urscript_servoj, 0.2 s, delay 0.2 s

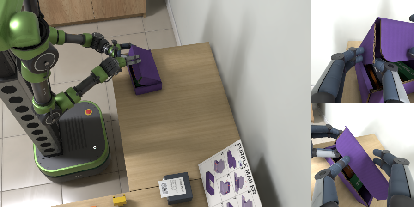R joints -27 -15 114 29 -69 28, 468 29 928, 80 39 -46, 60 -51 62, 54, tips 0 -38 145, 12 33 147, -12 33 146. L joints 4 -16 77 107 -62 -33, 501 118 867, 97 -23 2, -23 -97 0, 0, tips 0 12 144, 12 -3 145, -12 -4 145. Torso joints 688. Base. Camera 285 -1038 2434, 13 46 -88, 97 -24 2
servoj([-0.4675, -0.2679, 1.9959, 0.5097, -1.2030, 0.4872]) # right
rq_move(145) # right
set_thumb([0.000, -0.038, 0.145]) # right
set_index([0.012, 0.033, 0.147]) # right
set_middle([-0.012, 0.033, 0.146]) # right
servoj([0.0778, -0.2723, 1.3510, 1.8735, -1.0867, -0.5825]) # left
rq_move(255) # left
set_thumb([0.000, 0.012, 0.144]) # left
set_index([0.012, -0.003, 0.145]) # left
set_middle([-0.012, -0.004, 0.145]) # left
set_torso([0.688])
set_base([0.000, 0.000, 0.0000])

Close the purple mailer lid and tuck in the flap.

servoj([-0.4966, -0.2859, 2.1144, 0.4789, -1.3246, 0.6067]) # right
rq_move(183) # right
set_thumb([0.000, -0.025, 0.142]) # right
set_index([0.012, 0.022, 0.145]) # right
set_middle([-0.012, 0.024, 0.144]) # right
servoj([0.0792, -0.2728, 1.3506, 1.8719, -1.0901, -0.5808]) # left
set_thumb([0.000, -0.004, 0.137]) # left
set_index([0.012, 0.007, 0.140]) # left
set_middle([-0.012, 0.008, 0.140]) # left
